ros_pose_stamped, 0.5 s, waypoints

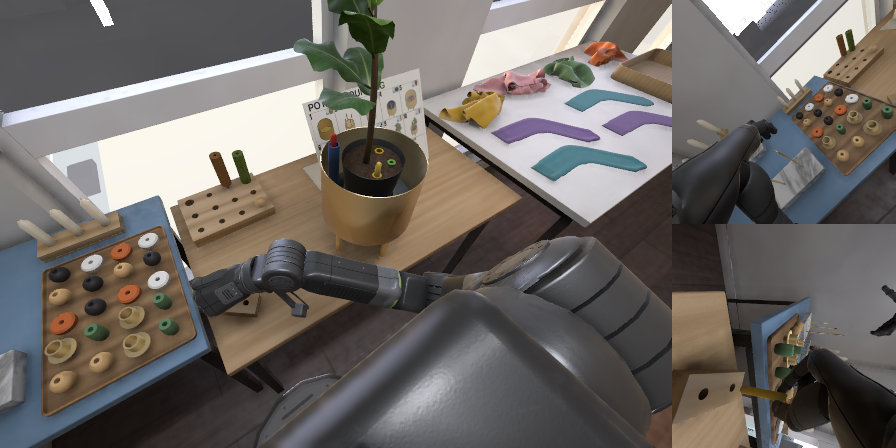R 415 15 114, 75 15 -64, -20 98 0, 0, tips 16 35 124, 16 57 125, 6 44 65, -10 42 58, -22 41 52. L 371 403 339, 0 0 -100, -97 26 0, 96, tips 14 31 112, 21 -124 112, 4 -125 113, -13 -125 110, -29 -121 89. Base. Head -36 52. Camera 63 -42 678, 48 -37 -80, -59 -81 2
right_pose: {position: {x: 0.4145, y: 0.0154, z: 0.1142}, orientation: {x: -0.090, y: 0.902, z: 0.042, w: 0.420}}
right_gripper: {position: 0.0004}
right_thumb: {thumb_x: 0.0155, thumb_y: 0.0350, thumb_z: 0.1242}
right_index: {index_x: 0.0162, index_y: 0.0568, index_z: 0.1250}
right_middle: {middle_x: 0.0064, middle_y: 0.0441, middle_z: 0.0646}
right_ring: {ring_x: -0.0101, ring_y: 0.0420, ring_z: 0.0576}
right_little: {little_x: -0.0218, little_y: 0.0409, little_z: 0.0524}
left_pose: {position: {x: 0.3714, y: 0.4033, z: 0.3388}, orientation: {x: 0.610, y: -0.792, z: 0.000, w: 0.003}}
left_gripper: {position: 0.0960}
left_thumb: {thumb_x: 0.0145, thumb_y: 0.0308, thumb_z: 0.1124}
left_index: {index_x: 0.0213, index_y: -0.1240, index_z: 0.1120}
left_middle: {middle_x: 0.0044, middle_y: -0.1246, middle_z: 0.1133}
left_ring: {ring_x: -0.0127, ring_y: -0.1251, ring_z: 0.1099}
left_little: {little_x: -0.0293, little_y: -0.1206, little_z: 0.0887}
base: {forward: 0.0000, left: 0.0000, turn_left: 0.000}
head: {pan: -0.629, tilt: 0.904}

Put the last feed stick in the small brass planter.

right_pose: {position: {x: 0.4033, y: -0.0136, z: 0.1879}, orientation: {x: -0.104, y: 0.903, z: 0.047, w: 0.414}}
right_gripper: {position: 0.0000}
right_thumb: {thumb_x: 0.0162, thumb_y: 0.0403, thumb_z: 0.1229}
right_index: {index_x: 0.0170, index_y: 0.0514, index_z: 0.1233}
right_middle: {middle_x: 0.0064, middle_y: 0.0441, middle_z: 0.0647}
right_ring: {ring_x: -0.0098, ring_y: 0.0425, ring_z: 0.0575}
right_little: {little_x: -0.0215, little_y: 0.0409, little_z: 0.0524}
left_pose: {position: {x: 0.3715, y: 0.4035, z: 0.3387}, orientation: {x: 0.610, y: -0.792, z: 0.000, w: 0.002}}
left_thumb: {thumb_x: 0.0145, thumb_y: 0.0309, thumb_z: 0.1124}
left_index: {index_x: 0.0212, index_y: -0.1243, index_z: 0.1112}
left_little: {little_x: -0.0292, little_y: -0.1210, little_z: 0.0884}
base: {forward: 0.0001, left: -0.0001, turn_left: 0.000}
head: {pan: -0.627, tilt: 0.903}
